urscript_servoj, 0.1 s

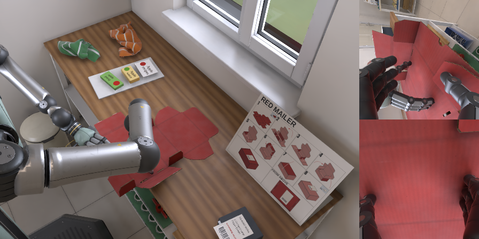R joints 69 16 -100 81 -70 -18 63, 492 -48 14, 1 1 -100, -1 100 1, 126, tips 0 -82 141, 23 78 144, 0 78 144, -23 77 144. L joints 27 54 -88 115 3 -6 35, 368 10 65, 34 -82 -47, -18 43 -88, 72, tips 0 45 145, 23 -45 147, 0 -45 147, -23 -45 147. Torso joints 834. Base. Camera 177 -777 1176, 37 53 -76, 82 -58 0
servoj([1.2016, 0.2735, -1.7480, 1.4050, -1.2154, -0.3132, 1.0910]) # right
rq_move(0) # right
set_thumb([0.000, -0.082, 0.141]) # right
set_index([0.023, 0.078, 0.144]) # right
set_middle([0.000, 0.078, 0.144]) # right
set_ring([-0.023, 0.077, 0.144]) # right
servoj([0.4780, 0.9371, -1.5275, 2.0015, 0.0485, -0.1062, 0.6141]) # left
rq_move(109) # left
set_thumb([0.000, 0.045, 0.145]) # left
set_index([0.023, -0.045, 0.147]) # left
set_middle([0.000, -0.045, 0.147]) # left
set_ring([-0.023, -0.045, 0.147]) # left
set_torso([0.834])
set_base([0.000, 0.000, 0.0000])

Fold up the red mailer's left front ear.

servoj([1.1818, 0.2779, -1.7579, 1.3987, -1.1952, -0.3141, 1.0801]) # right
set_thumb([0.000, -0.069, 0.146]) # right
set_index([0.023, 0.073, 0.146]) # right
set_middle([0.000, 0.073, 0.146]) # right
set_ring([-0.023, 0.072, 0.146]) # right
servoj([0.4663, 1.0058, -1.5074, 2.1277, 0.0635, -0.1806, 0.6267]) # left
rq_move(104) # left
set_thumb([0.000, 0.048, 0.145]) # left
set_torso([0.833])
set_base([0.000, 0.000, 0.0001])
